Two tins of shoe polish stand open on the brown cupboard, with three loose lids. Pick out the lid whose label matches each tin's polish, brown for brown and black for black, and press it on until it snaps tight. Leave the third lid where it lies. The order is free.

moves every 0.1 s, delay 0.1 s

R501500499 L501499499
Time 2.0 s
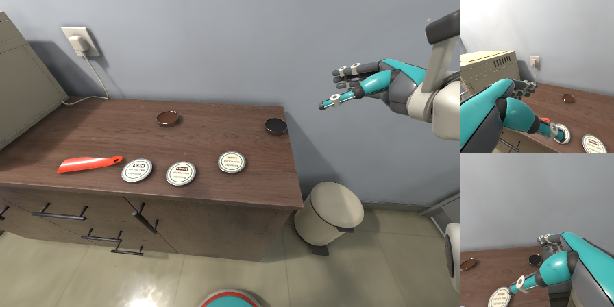C549 R538530307430552550552488585063t510492581i514569582m503570583r492570580l481569568e580558259 L432523290553561558566513426064t510508581i514431582m503430583r492430580l481431568e414552236

Lt500501500i500498500
Lt500505498i500493497m500496498r500498499
Lt500511494i500488493m500490494r500493496l500496498
Lt499514491i500483488m500488492r500487492l499492494
Lt500512491i500489492m500489493r500487491l498488490
Li500492493m500491494r500492494l498489489
Li500495495m500494496r500494495
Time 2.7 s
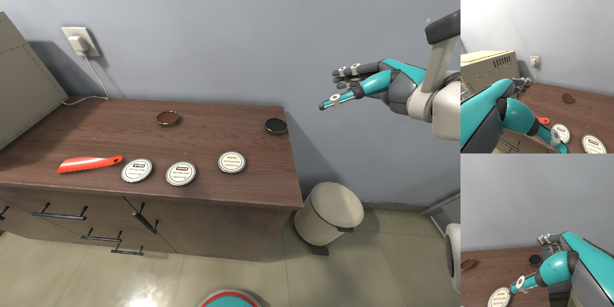C549 R539531307430552550552488585063t510492581i514569582m503570583r492570580l481569568e580558259 L432523290553561558566513426064t509522573i514416574m503418575r492418573l481424562e414552236

Li500496495l500496495
Lt499500499i500497496l500498497
hold
R500501498 L500502498t500500499
R500507499e499509502 L500508499e501510505
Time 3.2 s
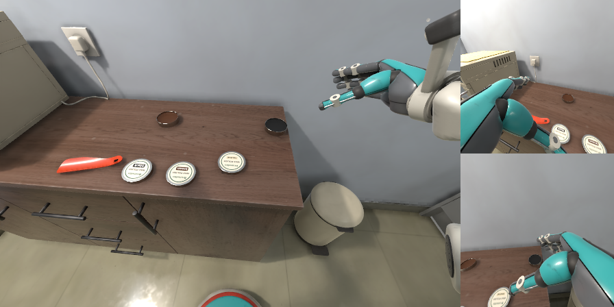C549 R539531307430552550552488585063t510492581i514569582m503570583r492570580l481569568e580558259 L432523290553561558566513426064t509524570i514413572m503412571r492412568l480417554e414552236

R501515499e499517503 L501515499e501518510
R501522500e499524503 L501521500e501524511
R501526499e499527501 L501526499e503528509
R501527499e499528500 L501527499e503529507
R501525499e500526501 L501525498e502527507
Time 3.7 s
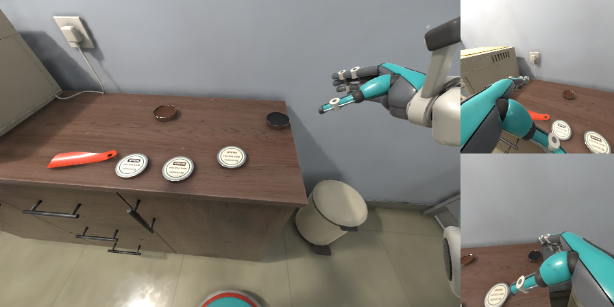C549 R538532306430552550552488585063t510492581i514569582m503570583r492570580l481569568e580559258 L431524289553561558566513426064t510524569i514412571m503412571r492412568l479417554e415555238

R500522499e500523503 L500522498e501523507
R500521498e500522503 L500521499e501522506
R501521498e500522503 L501520499e501522506
R501522499e500523503 L501521498i500499498e501522507
R501521499e500522504 L501521498e501522507
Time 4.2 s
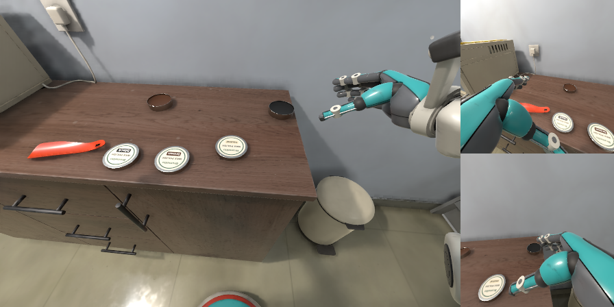C549 R538532304430552550552489585063t510492581i514569582m503570583r492570580l481569568e580560257 L431525287553561558566513426064t510524569i514412571m503412571r492412568l479417554e416556239

R500518498e500520505 L501518498e500520507
R500513498e500515508 L500513498e498514507
R500506498e500508506 L500506498e498507506
R501501498
hold
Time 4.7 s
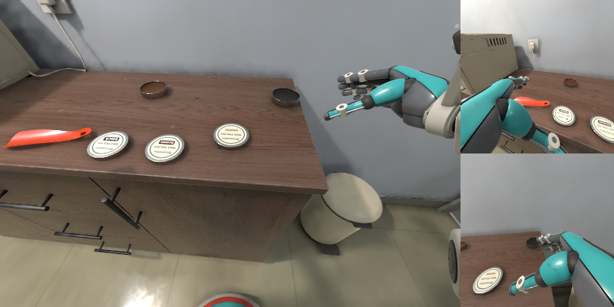C549 R538530301430552550552488585063t510492581i514569582m503570583r492570580l481569568e580558257 L431522284553561558566513426064t510524569i513412571m503412571r492412568l479417554e415555240

hold
hold
hold
hold
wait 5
L513510510500506501500t500498503i500507504m500506504r500505504l501503504e502505495
